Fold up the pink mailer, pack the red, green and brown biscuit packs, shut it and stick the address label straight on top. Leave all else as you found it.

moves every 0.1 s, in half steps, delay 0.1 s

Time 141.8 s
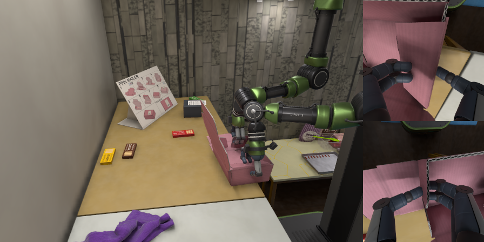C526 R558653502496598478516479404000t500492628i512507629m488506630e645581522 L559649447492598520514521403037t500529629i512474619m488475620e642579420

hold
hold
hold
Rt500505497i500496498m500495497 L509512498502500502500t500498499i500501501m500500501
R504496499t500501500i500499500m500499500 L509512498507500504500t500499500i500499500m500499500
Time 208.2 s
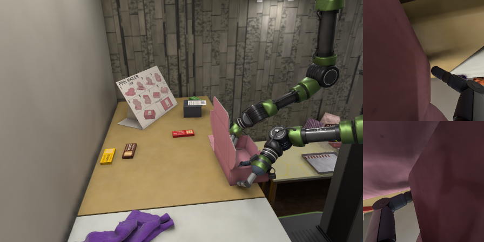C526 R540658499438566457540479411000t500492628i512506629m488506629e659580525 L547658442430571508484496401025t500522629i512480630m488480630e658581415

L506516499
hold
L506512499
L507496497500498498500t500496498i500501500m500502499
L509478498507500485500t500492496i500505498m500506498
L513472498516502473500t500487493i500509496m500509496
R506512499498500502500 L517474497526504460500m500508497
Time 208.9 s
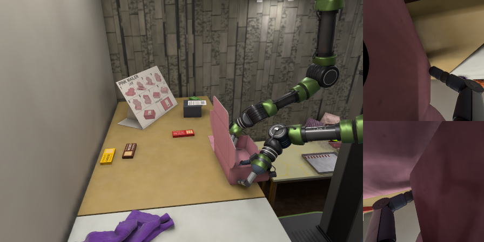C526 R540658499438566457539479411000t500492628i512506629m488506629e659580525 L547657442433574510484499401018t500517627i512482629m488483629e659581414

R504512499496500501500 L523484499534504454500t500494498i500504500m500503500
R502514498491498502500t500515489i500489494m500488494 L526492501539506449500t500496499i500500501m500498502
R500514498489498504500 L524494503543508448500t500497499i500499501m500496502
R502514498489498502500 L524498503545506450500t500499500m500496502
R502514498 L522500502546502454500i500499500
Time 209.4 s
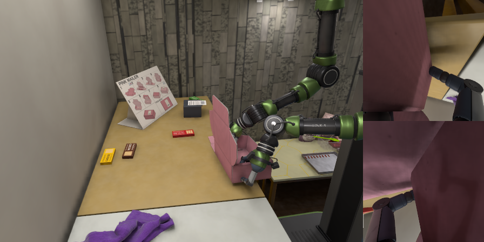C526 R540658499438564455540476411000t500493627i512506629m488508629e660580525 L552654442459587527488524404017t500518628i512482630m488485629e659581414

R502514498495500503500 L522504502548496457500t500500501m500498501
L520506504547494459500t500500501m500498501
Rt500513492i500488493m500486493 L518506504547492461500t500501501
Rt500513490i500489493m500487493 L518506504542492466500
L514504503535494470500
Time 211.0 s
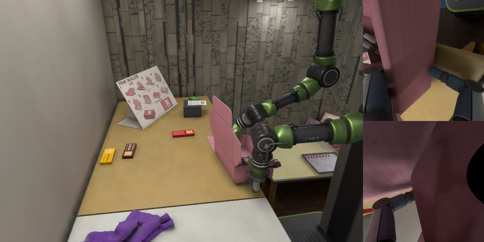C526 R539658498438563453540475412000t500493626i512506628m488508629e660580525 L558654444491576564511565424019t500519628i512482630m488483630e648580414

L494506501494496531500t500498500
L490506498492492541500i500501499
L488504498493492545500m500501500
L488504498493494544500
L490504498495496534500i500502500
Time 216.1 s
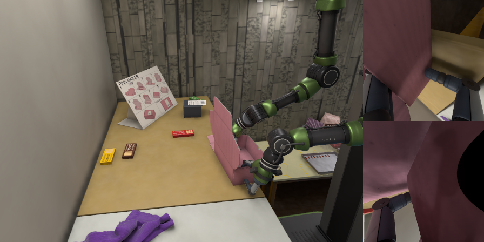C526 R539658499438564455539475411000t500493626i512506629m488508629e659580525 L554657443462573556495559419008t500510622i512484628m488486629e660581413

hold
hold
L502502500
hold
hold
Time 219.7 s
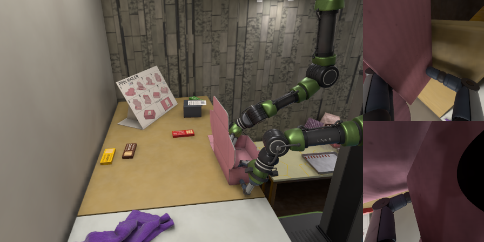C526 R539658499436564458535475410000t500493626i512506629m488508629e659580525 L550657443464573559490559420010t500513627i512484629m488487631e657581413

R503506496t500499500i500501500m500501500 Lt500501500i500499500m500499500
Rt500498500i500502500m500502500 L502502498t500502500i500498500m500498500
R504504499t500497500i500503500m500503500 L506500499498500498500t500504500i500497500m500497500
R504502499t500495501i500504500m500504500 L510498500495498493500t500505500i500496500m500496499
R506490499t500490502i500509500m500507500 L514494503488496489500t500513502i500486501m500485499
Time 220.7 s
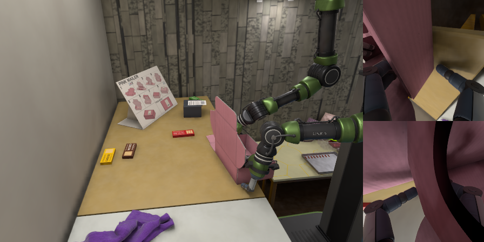C526 R539652499435562457536475410019t500482629i512518630m488517630e662580526 L553654443470581550498551414064t500535641i512452645m488455644e656581414

R506442501500500492500 L527506499480496478500t500530501m500493501
R511450506501498484500 L525506499480496478500t500531498
R518466512501496476500 L522506500480496478500t500529496
R522480515502496470500 L518506502480496480500t500525494
R525488517500496467500 L514502503479496481500t500518495
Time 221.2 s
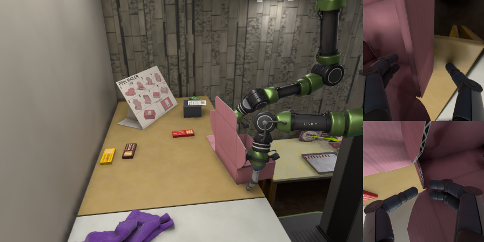C526 R540641500439566456535473410020t500481629i512518630m488518631e665579526 L556652444479591537505538408096t500556647i512442647m488442647e651581416

R525492519501496465500 L507496504478496485500t500509497
R526494522501496465500 L505490505478498487500t500492502
R526494522503494466500 L505488505476498487500t500485503
R526494522503494466500 L507488506477498485500t500485503
R527494520503494464500 L505488505477498485500t500490501
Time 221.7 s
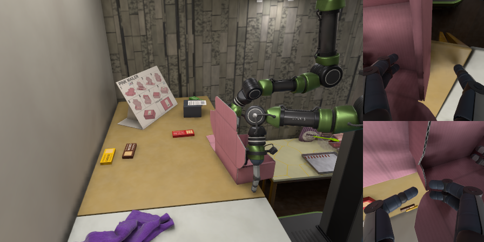C526 R545639505459579455530465411020t500481629i512518630m488518631e662580524 L558651445490598520511521403109t500569644i512442647m488442647e644580419

R525494519501496464500 L505494505476498487500
R525494519501496465500 L505502507476498489500
R523496519502496470500 L502512513473500490500
R519498516503496474500 L501522516473500492500
R513498509502498482500 L500524518476500495500
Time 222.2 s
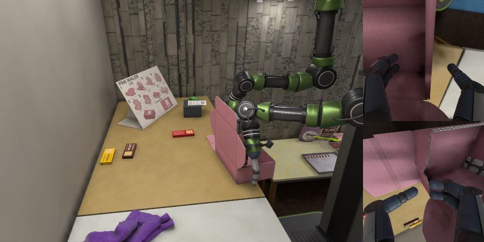C526 R550638509478587455524460412020t500481629i512518630m488518631e655581522 L558650446498600504514504401100t500559645i512442647m488442647e637577425

R507500504 L501524516482500496500
L502520509
L504520503494500499500
L504518499
L504518499
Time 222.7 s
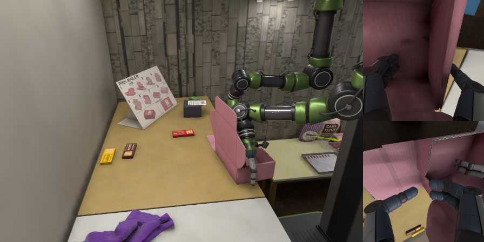C526 R552638511488589455521458412020t500481629i512518630m488518631e652581522 L558655449502599490514490401100t500559645i512442647m488442647e630574430

hold
hold
Lm500498500
hold
Lm500497500
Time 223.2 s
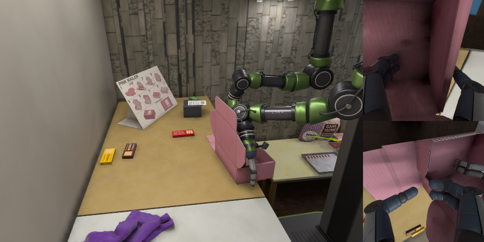C526 R552638511488589455521459411020t500481629i512518630m488518631e652581522 L558656449501600491513491401098t500559645i512443646m488444647e630574430

Li500498500
hold
R502502500t500496500i500504500m500504500 Lm500497500
R503506517495504497500t500490500i500510500m500510500 Lm500496500
R505512536489508494500
R506518562482512490500
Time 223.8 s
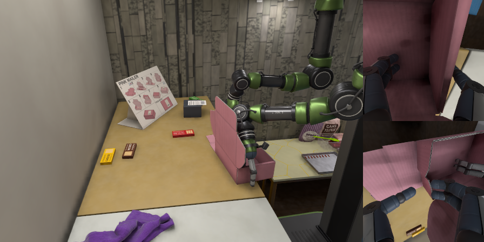C526 R552638512488588454520457412031t500475629i512523631m488523631e652581522 L558656449501600492513492401099t500559645i512443646m488443646e630574430

R508524579474516487500
R510526592471518484500 Lm500496500
R509528596471518482500 Li500498500m500495500
R509530596471518482500
R512534592473518484500 Li500497501
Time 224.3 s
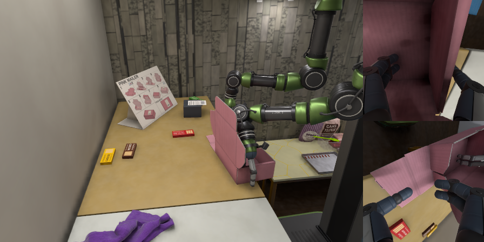C526 R553643528491579440505440420039t500471629i512528631m488528631e646581522 L558656449501600492513492401099t500559645i512442646m488443646e630574430

R517548577480516488500
R523564560487514493500
R526580542 Lm500495500
R528586522 L505514497m500496500
R522572490500502500500 Lm500497500
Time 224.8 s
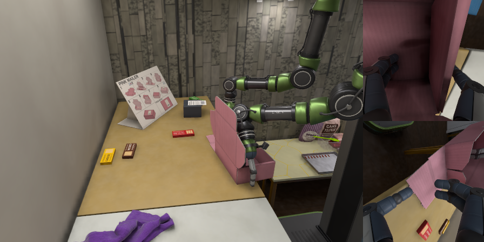C526 R557654542489572431494431428039t500471629i512528631m488528631e639581526 L558656449501600492513492401100t500559645i512443647m488440647e630574430

R519554459 Lm500498500
R513532437t500498501
R506512438
R505492456 Lm500499500
R503478476 Li500496500
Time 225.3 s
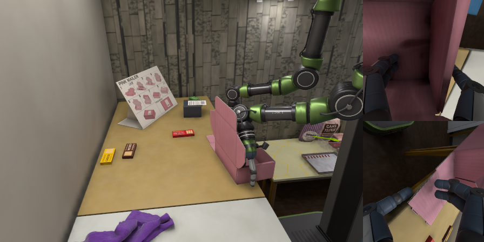C526 R560662534489572431493431428039t500471629i512528631m488528631e641581524 L558656449501600492513492401100t500559645i512442647m488440647e630574430

R502468490
R501464496 Lm500500499
R495462497502496500500 Lm500500499
R487462495502490498500 Lm500501500
R480456490506484499500
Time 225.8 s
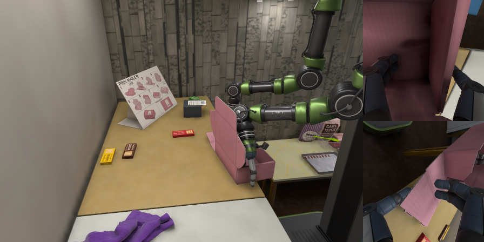C526 R559656532489572432494431428040t500471629i512528631m488528631e644581523 L558656449501600492513492401100t500559645i512443647m488441646e630574430

R473446484508478502500
R467436471511470504500 Lm500501500
R462428458513464509500
R459424439514460511500
R462424425514460513500 Lm500501500
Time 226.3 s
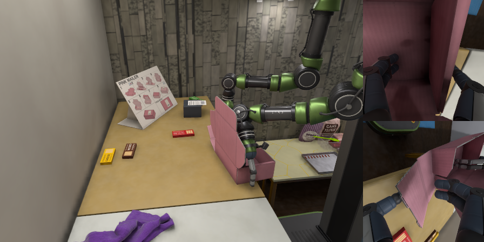C526 R553644527500577436509436423040t500470630i512528631m488528631e641581524 L558656449501600492513492401100t500559645i512443647m488441646e630574430

R480430416513470515500 Li500495499
R500436412511484515500
R519448408505494513500t500501500
R525458405502498513500 Li500495500m500501501
R528474404498500512500
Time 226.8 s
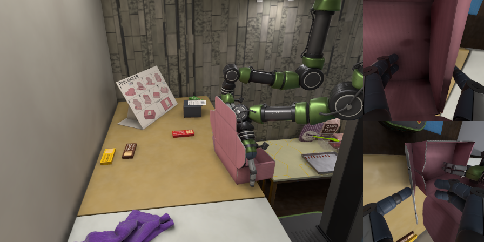C526 R550631513502582443527445421040t500470630i512528631m488528631e643581522 L558656449501600492513492401100t500559645i512442646m488441646e630574430

R527488406496500511500
R523502415496500511500t500502500 Lm500502501
R519508435
R505494485498500502500
R490476539499500496500
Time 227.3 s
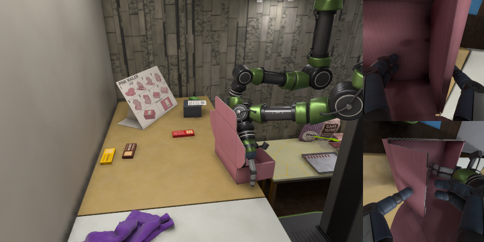C526 R555628495496582442531446422039t500471630i512528631m488528631e651581523 L558656449501600492513492401100t500559645i512442646m488441646e630574430

R473464603500500490500t500501499
R463466643503500486500 Li500494500m500502501
R461488649499500484500 Li500494501
R466516636495500485500 Lm500503502
R470536618491498484500t500499500
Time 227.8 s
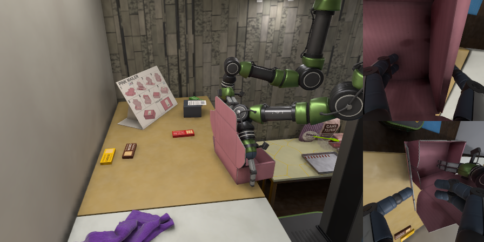C526 R549623516502581442527443422039t500472629i512528631m488528631e642581522 L558656449501600492513492401100t500559645i512442647m488441647e630574430

R472548609491498486500 Li500494500
R473556601490498488500
R477566593492500490500
R480580580493500494500 Lm500503500
R485590564495500497500 Li500493499
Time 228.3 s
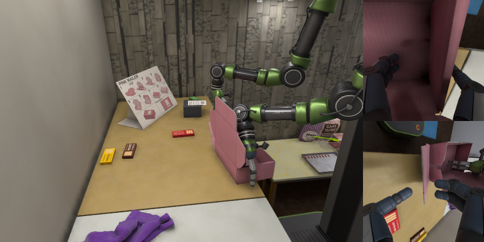C526 R544634537510576435522435427040t500471629i512528631m488528631e627579528 L558656449501600492513492401099t500559645i512443647m488442647e630574430

R491590543
R497578526
R500552512 Li500493499
R501528504
hold
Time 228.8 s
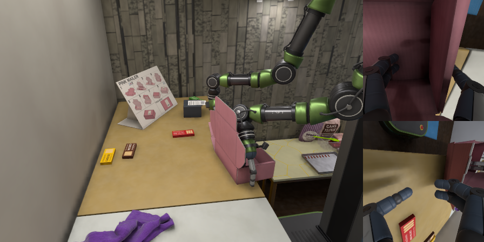C526 R542649545511574434522433429040t500471629i512528631m488528631e620577534 L558656449501600492513492401099t500559645i512442647m488442647e630574430

Lm500503500
hold
Li500493498
hold
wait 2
Li500499500
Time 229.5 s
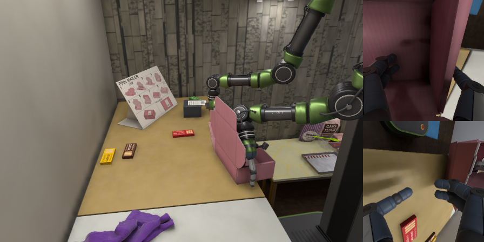C526 R542650545511574434522434429040t500471629i512528631m488528631e620577534 L558656449501600492513492401101t500559645i512438645m488443646e630574430

Li500504501
R500500498 Li500506502m500501502
hold
Li500506501
Li500506501m500500502
R505500487496500499500 Li500506501
R508500469488498498500 Li500505501
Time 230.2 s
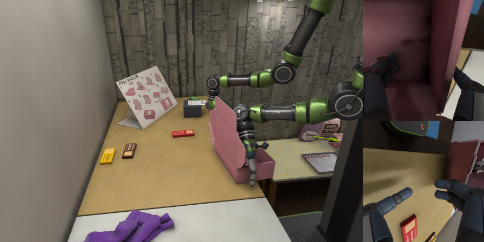C526 R541650545511574434522434429040t500471629i512528631m488528631e619577534 L558656449500600492513492401099t500559645i512441646m488443647e630574430

R515492446482498496500 Lm500499501
R519478426478498496500 Li500503501
R524468411481498494500
R526464401485498495500
R527466397488498498500
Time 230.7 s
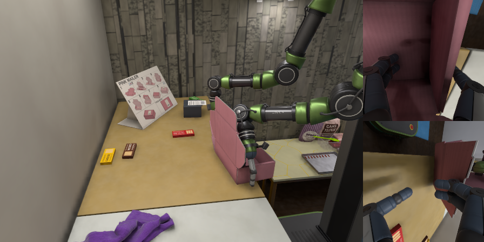C526 R544646532514566426521425437040t500471629i512528631m488528631e622578531 L558656449501600492513492401099t500559645i512443647m488443647e630574430

R527472395490500498500 Lm500498501
R530478394492500498500
R532488394 Li500502500
R531498398502500500500 Lm500498500
R530508404510500502500
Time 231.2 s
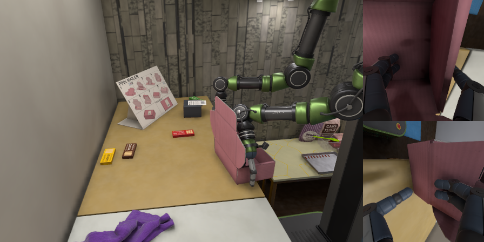C526 R549641513515562423520422441040t500471629i512528631m488528631e631580525 L558656449501600492513492401099t500559645i512443647m488443647e630574430

R526516422525502507500 Lm500497500
R519520445541504510500m500501500
R513524464552504515500i500503502 Li500500501
R507524477556504515500i500504503
R503520486546504513500i500504503
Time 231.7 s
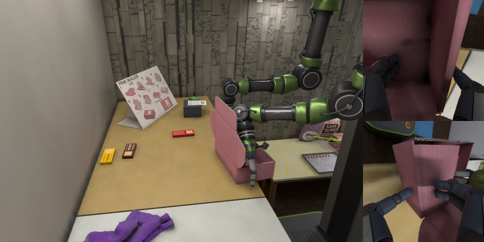C526 R553644499510578439523438425039t500471629i512526629m488528630e640581522 L558656449501600492513492401099t500559645i512443647m488443647e630574430

R501512494531502508500i500504503 Lm500497500
R500508498 Lm500497500
Li500500501
hold
Ri500500501 Li500499500
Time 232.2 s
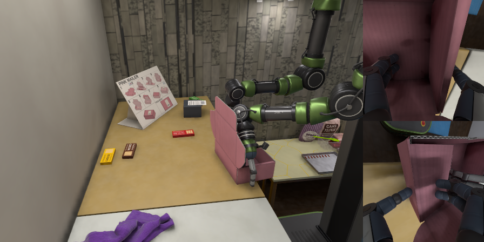C526 R553646498506588453524453415041t500471629i512530631m488528630e643581521 L558656449501600492513492401099t500559645i512443647m488442647e630574430

Ri500499500m500496500 L507512497
Rm500495500 L507502497
Ri500499499m500498500 L507492495496498499500
Rt500504499i500496498m500499499 L511490488498496500500m500497500
L512490480500494500500
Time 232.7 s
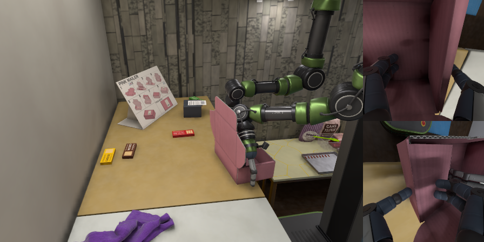C526 R553646498506588453524453415040t500471629i512529631m488526631e643581521 L558655449501600492514492401100t500559645i512442647m488441647e630574430

R504508499508500502500 L516494473502490500500m500501500
R504512499514502501500t500503499i500497500m500498500 L517498469504488501500m500502500
R505516497520502500500 L517504467506488501500
R503518496522502500500i500497500m500498500 L517510469506490501500
R502520498522502502500t500502500i500497500m500498500 L513516476m500501500
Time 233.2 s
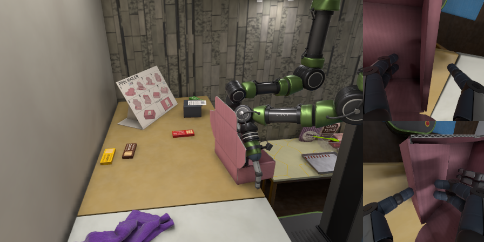C526 R553647499505591460524460412035t500474628i512527630m488525630e642581521 L561654443501600494521494402100t500559645i512442647m488441647e634576427

R502522498522500502500m500498500 L509524484502496500500
R502524498522502502500 L506520493
R502528498522500504500
R502532500522502504500
R500538500522500504500 L505512497
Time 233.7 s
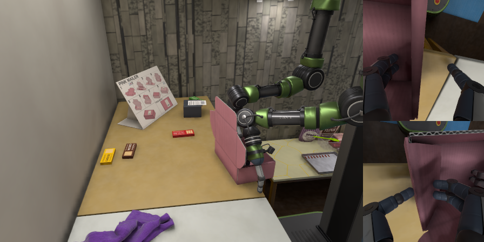C526 R553651499503596473524473407032t500475628i512525630m488524629e641581521 L562656441501600497523496403100t500559645i512442646m488442646e635577425

R500542500520500504500t500502500i500499500m500497500
R500542500514500503500 Lm500501500
R502532500t500502500i500498500m500496500
Rt500503499i500497499
R502510498502500500500t500504499i500496499m500496499
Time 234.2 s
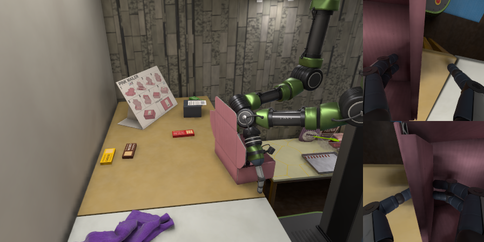C526 R553658499501599483524483404030t500477628i512524630m488523630e639581520 L562657441501600497523497403100t500559645i512442646m488441646e636577424

R502504498t500504499i500496499m500496499 Lm500501501
Rt500504499i500496499m500496499 Li500500501
Rt500504499m500497500
Rt500503500i500499500m500498500 Lm500501501
Rt500506498i500496499m500495499
R502502498498500500500t500507498
R502504500t500508497i500495498m500494498
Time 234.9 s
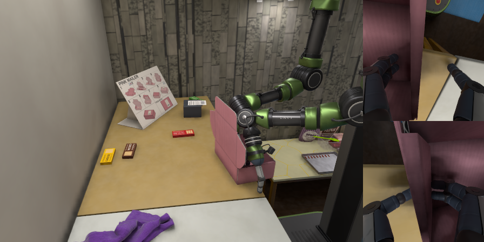C526 R553659500501599484524484404024t500479628i512520629m488520629e639581519 L562657441501600498523497403100t500559645i512442647m488442647e636577424

R502504500496500499500t500508497i500494498m500493498
R500502502t500508497
R500502502496498499500t500509496i500493497m500492497
R500502502492498498500t500509496i500493497m500492497
R502502502486498497500
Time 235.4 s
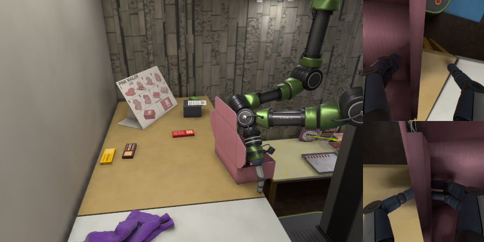C526 R553659500501598481524481405022t500481628i512520629m488519630e639581520 L562657441501600498523498403100t500559645i512442647m488442647e636577424

R501500504482500496500t500509496i500491497m500490497 Lm500502500
R501498504481500494500
R501498504479500494500t500510496i500489495m500488495
R501498504477500493500
R501496506476498495500t500510495i500488493m500487493 Lm500503501
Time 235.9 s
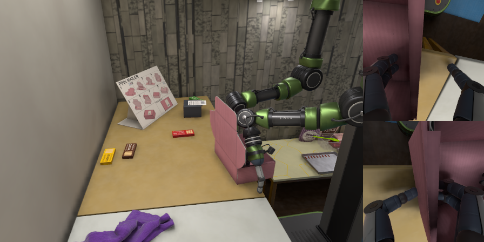C526 R553659501505595469524469408019t500483627i512519630m488519631e639581520 L562657441501600498523498403100t500559645i512441646m488441646e636577424

R499496504476498495500t500511495i500488493m500487493
R499494504476498495500
R499496504476500495500t500510496i500490495m500489495
R502496502480500496500t500510496i500490496m500490496 Lm500503501
Rt500510496m500490496
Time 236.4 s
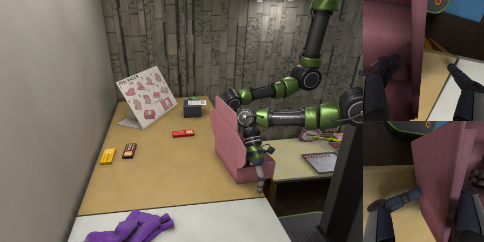C526 R552658501508588454523454415007t500488626i512512628m488512628e639581521 L561656441501600498523498403100t500559645i512442647m488441646e636577424

Rt500511495i500489495m500489495
Rt500513493i500488493m500488493
Rm500487492
Li500501501m500504501
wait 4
R502496498
hold
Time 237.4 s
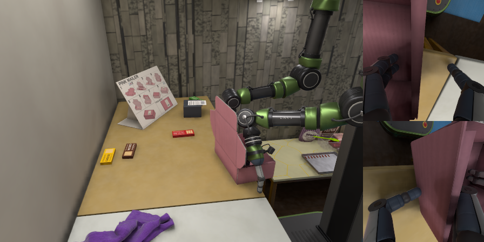C526 R552658501509587452523451416006t500488627i512512629m488511630e639581521 L561656442501600498523498403100t500559645i512442647m488442647e636577424

hold
hold
R502498498493500496500t500513493i500487492m500487491
R502498498485500495500
R502498500481500494500 Lm500504501
R502498500478500496500
